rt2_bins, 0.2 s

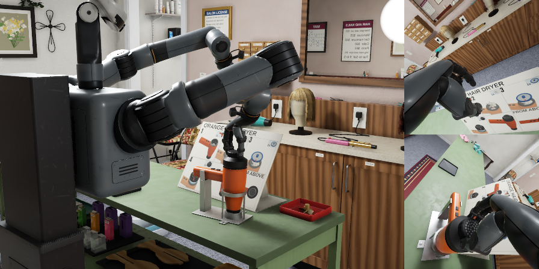R 540 -73 1053, 3 0 -100, 34 94 1, 45, tips 18 16 123, 26 77 125, 6 78 124, -14 43 56. L 711 63 1219, 0 0 -100, -98 -21 0, 23, tips 17 -19 123, 26 -74 125, 6 -44 75, -13 -40 67. Base. Camera -611 -954 1373, 73 66 -18, 67 -75 0

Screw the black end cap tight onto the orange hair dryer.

0 129 128 128 129 128 82 174 127 128 128 128 128 128 128 128 128 128 128 128 128 128 128 128 128 128 191 128 128 128 128 128 128 128 128 128 128 128 128 128 128 128
